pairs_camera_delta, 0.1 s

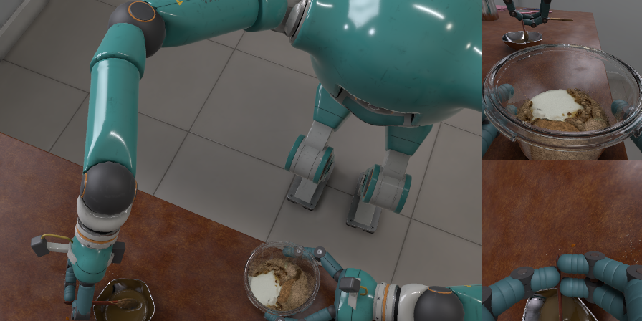R -256 224 861, -34 80 50, -25 -59 77, 0, tips 0 -10 129, 12 5 130, -12 5 130. L 69 201 890, -92 -8 38, 26 -85 45, 94, tips 0 58 146, 12 -54 147, -12 -52 147. Camera 918, 1 -47 -89

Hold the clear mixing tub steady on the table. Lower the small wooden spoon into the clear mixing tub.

R: position x=+6 y=-15 z=-36 rotation rx=-1.4 ry=-4.1 rz=-2.4 thumb thumb_x=+0 thumb_y=+3 thumb_z=-2 index index_x=+0 index_y=-2 index_z=-2 middle middle_x=+0 middle_y=-2 middle_z=-1 | L: position x=+0 y=+0 z=+0 grip=-15 thumb thumb_x=+0 thumb_y=-8 thumb_z=+1 index index_x=+0 index_y=+7 index_z=+1 middle middle_x=+0 middle_y=+6 middle_z=+1
